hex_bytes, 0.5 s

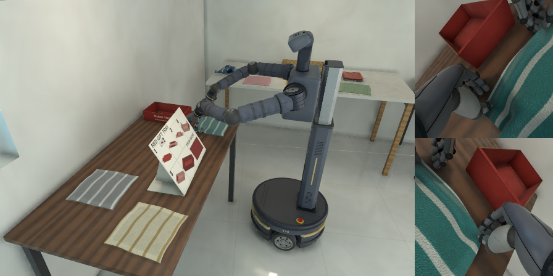R -49 907 1891, 3 100 0, -100 3 -8, 0, tips 16 44 121, 20 59 126, 4 55 124, -12 51 122, -27 53 109. L -107 905 1707, -2 100 1, 78 2 -63, 20, tips 15 -30 124, 21 -65 126, 4 -66 125, -13 -64 122, -27 -67 109. Base. Camera 1703, -1 50 87, 100 1 0

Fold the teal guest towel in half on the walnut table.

800800800800800800FFF8008008008008008008008008008008008008008008008127CA80B8708037FDA5A80685E7FF8007D57FC7FF7E68008007EA8007FF7D7801800800800
